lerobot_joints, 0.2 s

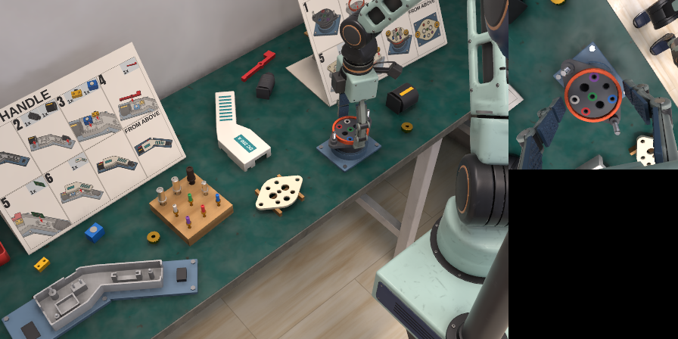R joints 43 43 30 110 -35 36 -57, 468 -151 79, 0 0 -100, -92 39 0, 94. Torso joints 380. Base. Camera -213 609 1116, 53 -37 -76, -62 -79 -4
{"j1.pos": 42.6, "j2.pos": 43.4, "j3.pos": 29.6, "j4.pos": 109.9, "j5.pos": -35.2, "j6.pos": 35.9, "j7.pos": -57.3, "grip.pos": 68, "t1.pos": 379.8, "forward.pos": 0.0, "left.pos": 0.0, "turn_left.pos": 0.0}

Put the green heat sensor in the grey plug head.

{"j1.pos": 43.8, "j2.pos": 41.3, "j3.pos": 31.1, "j4.pos": 110.2, "j5.pos": -33.7, "j6.pos": 37.7, "j7.pos": -58.4, "grip.pos": 68, "t1.pos": 379.8, "forward.pos": -0.2, "left.pos": 0.0, "turn_left.pos": 0.0}
